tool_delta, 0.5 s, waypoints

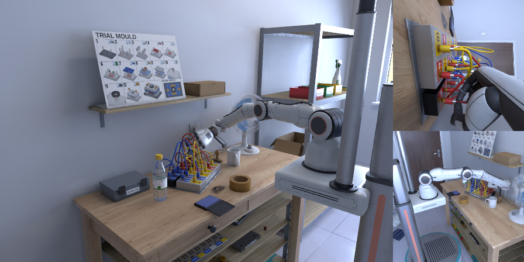R -59 556 1613, -83 56 -3, -9 -19 -98, 0, tips 25 55 154, 27 77 157, 9 63 96, -14 59 85, -30 57 78. Base. Camera 641, 0 25 97, 100 0 0

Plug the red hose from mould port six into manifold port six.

R502499501500500500501t500492500i498508500m499498506r500500503l500500504 B500500500
